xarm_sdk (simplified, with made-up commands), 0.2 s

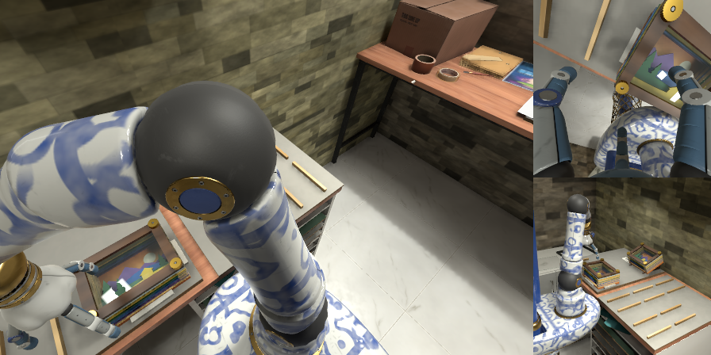R 301 295 146, 0 0 -100, -3 -100 0, 139, tips 0 -77 147, 68 39 147, -68 39 147. Base. Camera 0 103 663, 50 -40 -77, -63 -78 0
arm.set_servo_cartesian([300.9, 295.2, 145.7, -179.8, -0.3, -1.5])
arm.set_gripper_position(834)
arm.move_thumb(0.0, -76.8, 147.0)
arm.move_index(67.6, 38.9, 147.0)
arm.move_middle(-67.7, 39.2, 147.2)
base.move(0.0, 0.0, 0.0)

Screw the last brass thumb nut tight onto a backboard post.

arm.set_servo_cartesian([300.9, 295.4, 148.1, -179.8, -0.3, 8.3])
arm.set_gripper_position(726)
arm.move_thumb(0.0, -67.5, 146.9)
arm.move_index(57.6, 33.4, 147.0)
arm.move_middle(-58.6, 33.6, 147.1)
